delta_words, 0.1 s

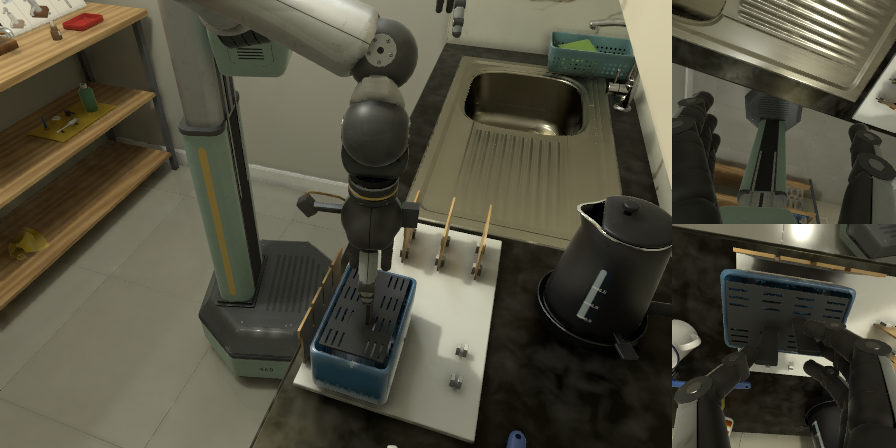R 43 505 469, 1 100 1, 12 -2 99, 57, tips 0 -35 145, 23 27 146, 0 39 147, -23 27 146. L 250 351 1079, 0 100 0, -7 0 -100, 126, tips 0 76 145, 23 -74 147, 0 -74 147, -23 -74 147. Base. Camera 693, 0 66 75, 100 1 0

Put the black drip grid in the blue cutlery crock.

R left 1 down 3 away 1 tipaway 1 close 15t500510499i500500500m500485498r500501500 L right 0 B500500500
